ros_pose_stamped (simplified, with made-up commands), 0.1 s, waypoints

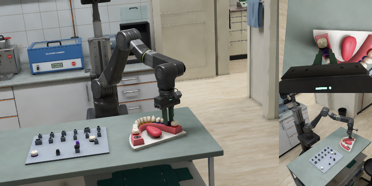R 656 280 938, 0 0 -100, 49 -87 0, 21. Base. Camera 2191 44 1567, -95 7 -30, 10 99 -8
pose: {position: {x: 0.6555, y: 0.2799, z: 0.9382}, orientation: {x: 0.968, y: 0.252, z: -0.002, w: 0.001}}
gripper: {position: 0.0210}
base: {forward: 0.0000, left: 0.0000, turn_left: 0.000}

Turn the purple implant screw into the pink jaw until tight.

pose: {position: {x: 0.6557, y: 0.2798, z: 0.9391}, orientation: {x: 0.989, y: 0.147, z: -0.002, w: 0.002}}
gripper: {position: 0.0171}
base: {forward: 0.0002, left: 0.0000, turn_left: 0.000}
